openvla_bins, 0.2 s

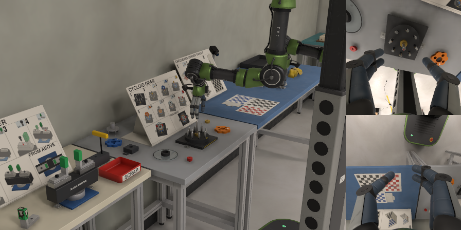R 577 -163 2319, 0 94 34, -49 30 -82, 36, tips 0 -27 146, 12 26 146, -12 26 146. L 123 -14 2079, 0 94 35, 41 -31 86, 84, tips 0 51 146, 12 -50 147, -12 -50 147. Base. Camera 856, 0 -94 -35

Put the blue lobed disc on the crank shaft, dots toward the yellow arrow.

130 128 129 128 128 129 75 128 128 128 128 128 128 128 128 128 130 127 129 128 128 128 171 128 128 128 128 128 128 128 128 128 129 138 131
